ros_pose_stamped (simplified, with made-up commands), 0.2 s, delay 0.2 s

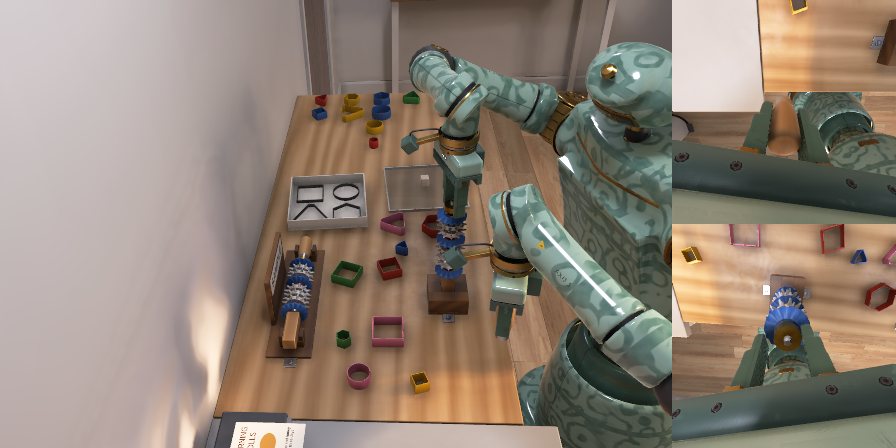R 445 -52 255, 0 1 -100, 2 -100 -1, 38. L 456 198 203, 0 -1 -100, -49 -87 1, 27. Base. Camera 818 816 937, -13 -78 -61, -97 22 -6
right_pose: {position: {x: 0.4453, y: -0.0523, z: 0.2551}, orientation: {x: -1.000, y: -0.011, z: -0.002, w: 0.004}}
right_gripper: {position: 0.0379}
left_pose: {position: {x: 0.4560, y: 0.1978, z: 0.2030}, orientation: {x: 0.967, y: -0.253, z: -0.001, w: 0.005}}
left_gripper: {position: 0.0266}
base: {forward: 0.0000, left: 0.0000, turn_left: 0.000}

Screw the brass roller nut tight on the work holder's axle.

right_pose: {position: {x: 0.4459, y: -0.0531, z: 0.2547}, orientation: {x: -0.894, y: -0.447, z: -0.002, w: 0.004}}
left_pose: {position: {x: 0.4560, y: 0.1977, z: 0.2033}, orientation: {x: 0.967, y: -0.253, z: -0.001, w: 0.005}}
left_gripper: {position: 0.0000}
